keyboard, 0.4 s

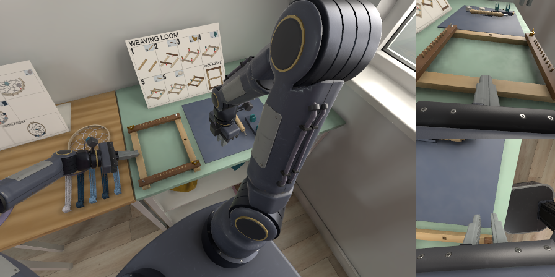R 51 602 399, -1 100 0, 53 1 -84, 17. L -291 672 381, 83 41 38, 42 1 -91, 0. Base. Head -35 56. Camera 703, 0 83 56, 100 0 0

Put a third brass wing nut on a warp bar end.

R> d59 f3 w36 q30
